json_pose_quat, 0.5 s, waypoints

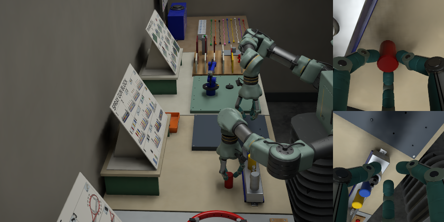R 392 -104 158, 0 0 -100, -100 9 0, 26, tips 0 -21 146, 19 11 146, -18 10 146. L 507 140 37, 0 0 -100, 58 82 0, 29, tips 0 22 147, 20 -12 147, -19 -11 147. Base. Camera 693 1539 1037, 2 -89 -46, -100 0 -5
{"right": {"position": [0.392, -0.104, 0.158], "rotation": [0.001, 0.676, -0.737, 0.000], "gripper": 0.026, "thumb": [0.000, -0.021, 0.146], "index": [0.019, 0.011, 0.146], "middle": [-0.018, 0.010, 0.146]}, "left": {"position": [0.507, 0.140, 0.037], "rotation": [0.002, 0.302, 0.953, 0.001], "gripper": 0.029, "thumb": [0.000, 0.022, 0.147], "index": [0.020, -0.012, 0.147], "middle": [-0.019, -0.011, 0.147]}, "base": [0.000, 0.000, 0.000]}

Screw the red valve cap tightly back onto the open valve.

{"right": {"rotation": [0.001, 0.676, -0.737, 0.001], "gripper": 0.027, "middle": [-0.018, 0.011, 0.146]}, "left": {"position": [0.501, 0.141, 0.060], "rotation": [0.001, 0.265, 0.964, 0.001], "gripper": 0.011, "thumb": [0.000, 0.005, 0.140], "index": [0.000, 0.000, 0.135], "middle": [0.000, 0.000, 0.135]}}
